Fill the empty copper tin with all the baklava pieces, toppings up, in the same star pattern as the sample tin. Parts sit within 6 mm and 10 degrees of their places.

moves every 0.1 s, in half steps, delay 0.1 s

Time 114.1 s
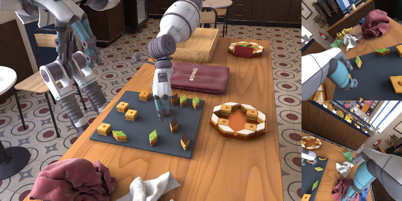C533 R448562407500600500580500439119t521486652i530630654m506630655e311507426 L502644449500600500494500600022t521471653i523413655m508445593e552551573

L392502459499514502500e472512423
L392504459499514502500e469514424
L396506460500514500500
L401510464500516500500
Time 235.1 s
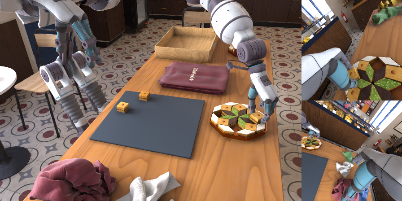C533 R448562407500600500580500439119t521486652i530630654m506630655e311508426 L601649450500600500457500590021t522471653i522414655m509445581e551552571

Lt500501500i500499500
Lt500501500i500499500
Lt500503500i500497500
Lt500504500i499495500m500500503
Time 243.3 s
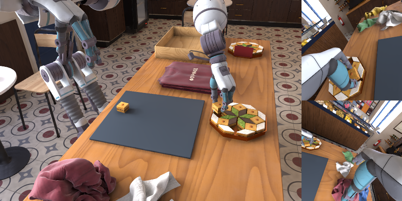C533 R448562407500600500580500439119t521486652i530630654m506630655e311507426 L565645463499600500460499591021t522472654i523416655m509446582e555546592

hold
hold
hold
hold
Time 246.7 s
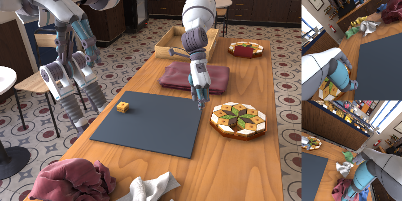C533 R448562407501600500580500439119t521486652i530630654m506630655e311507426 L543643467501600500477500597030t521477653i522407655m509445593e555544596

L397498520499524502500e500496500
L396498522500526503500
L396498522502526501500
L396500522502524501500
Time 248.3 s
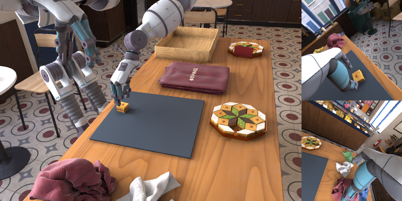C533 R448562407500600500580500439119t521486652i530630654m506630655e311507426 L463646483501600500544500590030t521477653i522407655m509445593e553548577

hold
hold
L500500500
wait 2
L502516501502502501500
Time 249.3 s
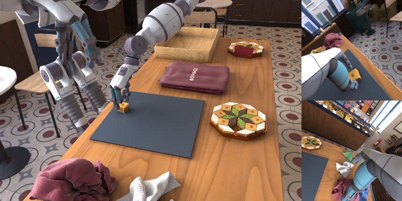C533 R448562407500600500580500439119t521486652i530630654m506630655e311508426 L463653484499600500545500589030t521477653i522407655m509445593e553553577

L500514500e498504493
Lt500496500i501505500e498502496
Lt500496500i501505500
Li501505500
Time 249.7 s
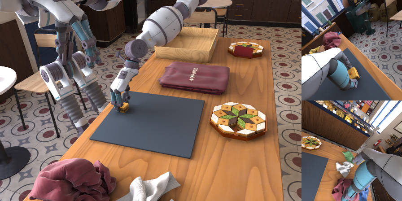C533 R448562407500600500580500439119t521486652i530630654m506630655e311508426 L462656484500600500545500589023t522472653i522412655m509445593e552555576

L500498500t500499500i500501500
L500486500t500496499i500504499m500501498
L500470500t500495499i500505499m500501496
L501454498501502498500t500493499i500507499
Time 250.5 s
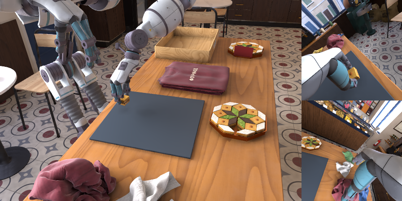C533 R448562407500600500580500439119t521486652i530630654m506630655e311508426 L465645482500600500544500590020t521471653i522414655m509446587e553546577

L587490468500478500500e504478527
L600492462500476500500t501494499m500500497
L600496462500478500500
L604496460500478500500m500499498e500488516
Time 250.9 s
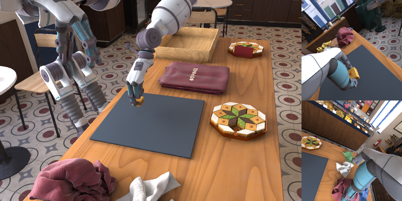C533 R448563407500600500580500439119t521486652i530630654m506630655e311508426 L480643477500600501532500595020t521471653i523414655m509446583e554542582

L604498460500478500500e500486510
L604498460500476500500e499490504
L604502460501476498500e500496503
L604502460500478497500
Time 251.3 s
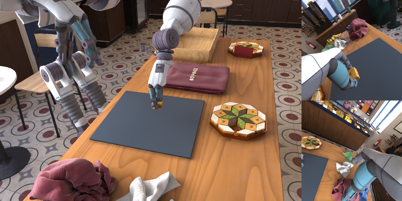C533 R448562407500600500580500439119t521486652i530630654m506630655e311508426 L504643468499600501514499599021t522471653i523414655m509445581e554539585

L602500459498478499500e500500497
L602502462500478500500e499502492
L604500460500478500500e499504489
L602500459500478497500e497506482
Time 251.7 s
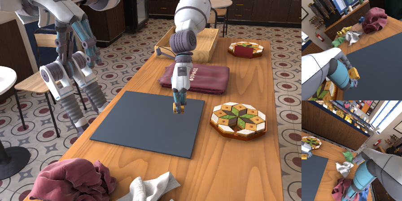C533 R448562407500600500580500439119t521486652i530630654m506630655e311508426 L526643460499600501499499600021t522471653i523414655m509445581e554539584

L602502459500476497500e496506479
L604502460498476499500e496508476
L602506462498476499500e496514473
L604506460500478497500e494516469
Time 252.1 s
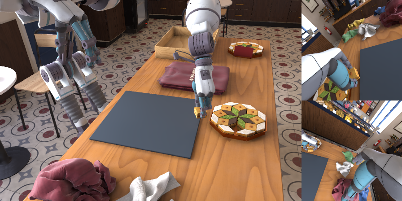C533 R448563407500600500580500439119t521486652i530630654m506630655e311508426 L547643452499600501483499598021t522471653i523414655m509445581e553540580

L601506460500478497500e492516465
L597512462500478500500e490520464
L587512465498478499500
L568510473500480497500
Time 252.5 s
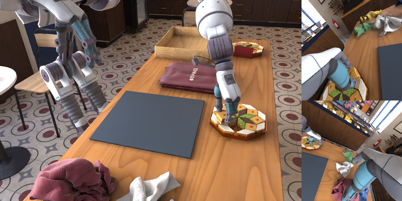C533 R448562407500600500580500439119t521486652i530630654m506630655e311507426 L567644444498600501468499595021t522471653i523414655m509445581e551544573

L545510482500486497500
L526504490500492497500
L514502496
L504500498498498499500
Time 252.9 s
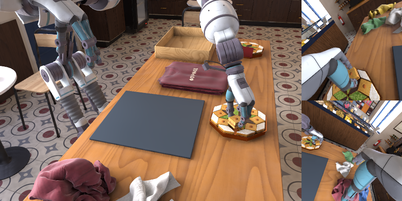C533 R448562407500600500580500439119t521486652i530630654m506630655e311507426 L576646440499600501459499591021t522471653i523414655m509445581e550547568

hold
hold
hold
hold
L501504498502498494500
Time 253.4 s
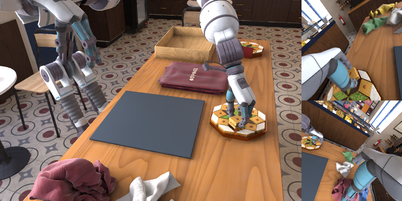C533 R448562407500600500580500439119t521486652i530630654m506630655e311507426 L576646440499600500459500591021t522471653i523414655m509445581e550548568

L501508496503498490500
L499512494e494492482
L500514497
L500514500501500498500
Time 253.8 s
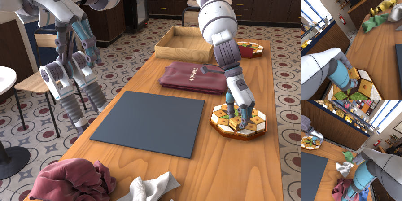C533 R448562407500600500580500439119t521486652i530630654m506630655e311507426 L577647440504600501458500591021t522471653i523414655m509445581e549547566

L500514503t500495499i500504499
Lt500498500i500501500
L500502500t500501500i500499500
hold
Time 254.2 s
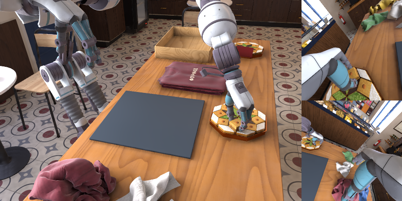C533 R448562407500600500580500439119t521486652i530630654m506630655e311507426 L577650440504600502458500591021t522471653i522413655m509445581e549548565

Lt500501500i500499500
Lt500501500
Lt500503500i499497500
Lt500504500i499496500m500501504
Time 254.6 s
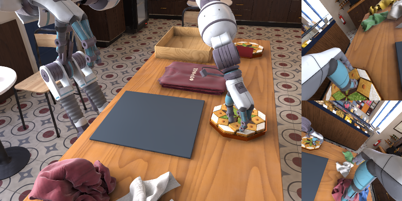C533 R448562407500600500580500439119t521486652i530630654m506630655e311507426 L577650440504600502458500591023t521472653i522412655m509445581e549548565

Lt500503500i500497500m500500507
Lt500501500m500500508
Lm500500507
Lm500500505
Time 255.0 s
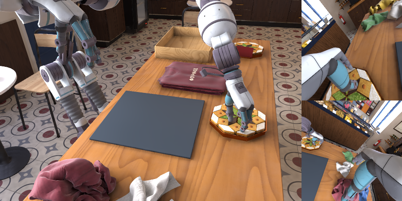C533 R448562407500600500580500439119t521486652i530630654m506630655e311507426 L577650440504600502458500591028t521475653i522409655m509445588e549548565

hold
hold
L500488500
L499474502t500501500i499499500
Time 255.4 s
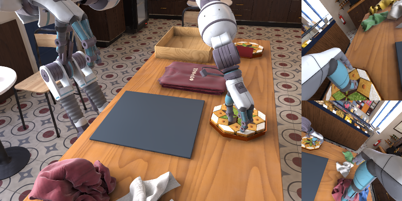C533 R448562407500600500580500439119t521486652i530630654m506630655e311507426 L577650440504600502458500591028t521475653i522409655m509445592e549548565

L488458508t500504500i499496500
L475448518t500508500i499492500e507458529
L462432528t500508500i500492500e508444537
L454420535e508436547
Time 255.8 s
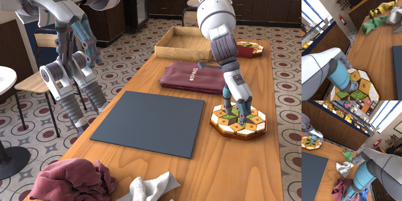C533 R448562407500600500580500439119t521486652i530630654m506630655e311507426 L573641442505600502458500591036t521480653i521403655m509445592e550543568

L448414536e506434551
L451420535e504442547
L463434527e501454537
L474454520e500468526
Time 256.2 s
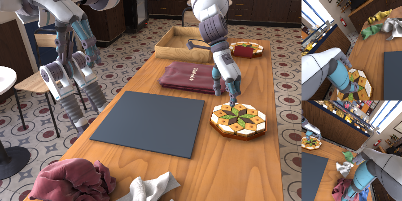C533 R448562407501600500580500439119t521486652i530630654m506630655e311508426 L563624449505600501458501591041t521484653i522400655m509445592e551530578

L486474512
L492488504
L497496500
L500500500500500500500
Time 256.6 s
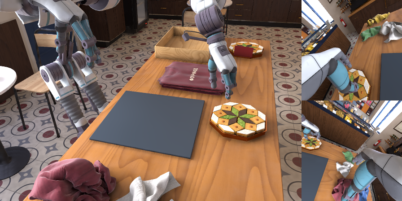C533 R448562407500600500580500439119t521486652i530630654m506630655e311508426 L560620451504600502458500591041t521484653i522400655m509445592e551526581

hold
hold
hold
hold
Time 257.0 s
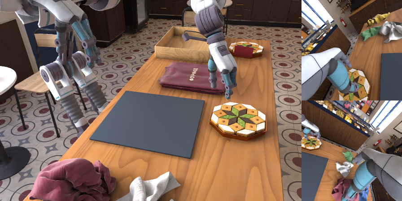C533 R448562407500600500580500439119t521486652i530630654m506630655e311508426 L561620452504600502458500591041t521484653i522400655m509445592e551526581

hold
hold
hold
hold
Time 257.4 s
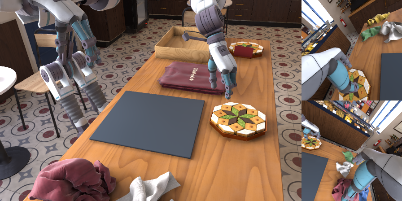C533 R448562407500600500580500439119t521486652i530630654m506630655e311508426 L561620451504600502458500591041t521484653i522400655m509445592e551526581

hold
hold
hold
hold
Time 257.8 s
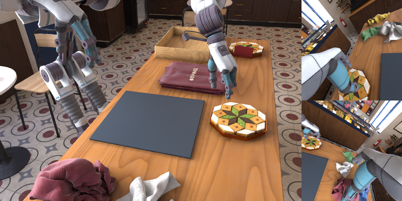C533 R448562407500600500580500439119t521486652i530630654m506630655e311508426 L561620451504600502458500591041t521484653i522400655m509445592e551526581

done
